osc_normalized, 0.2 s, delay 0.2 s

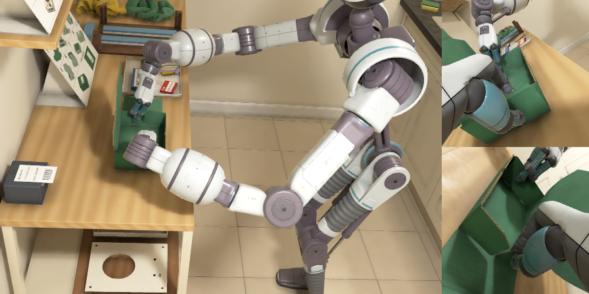R 796 -119 46, 36 1 -93, 9 99 4, 0, tips 17 51 152, 25 66 155, 9 56 79. L 746 129 47, 3 -30 -95, -2 95 -30, 5, tips 23 -42 153, 26 -77 153, 8 -58 77. Base. Camera 722 1582 1246, -12 -78 -61, -99 7 11

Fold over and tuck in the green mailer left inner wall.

[0.000, 0.000, 0.000, 0.000, 0.000, 0.000, 1.00, 0.000, 0.000, 0.000, 0.000, 0.000, 0.000, 0.000, 0.000, 0.000, 0.000, 0.000, 0.000, 0.000, 0.000, 0.000, 0.88, 0.000, 0.000, 0.000, -0.001, -0.008, 0.002, 0.000, 0.000, 0.000, 0.000, 0.000, 0.000]
